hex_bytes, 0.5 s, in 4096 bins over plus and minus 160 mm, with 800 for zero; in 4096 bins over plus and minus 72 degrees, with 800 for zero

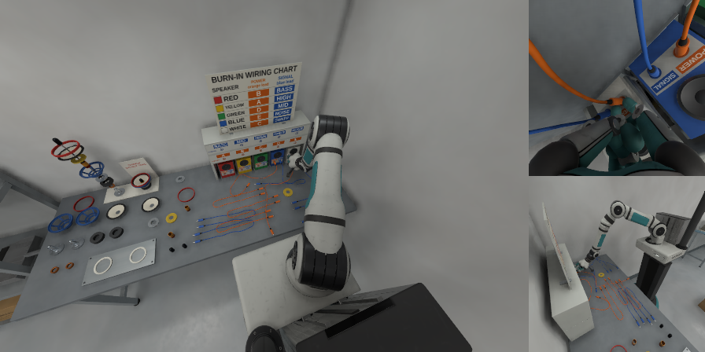R 176 872 793, -21 67 71, 1 -73 68, 32, tips 0 36 66, -14 13 86, 11 13 147, -12 14 146, 15 3 80. Base. Camera 919, 0 80 61, 100 0 0

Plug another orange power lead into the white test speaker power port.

7C273175A84A808724CD18007F88138008008007A87E67E080380E80E800800800800800800
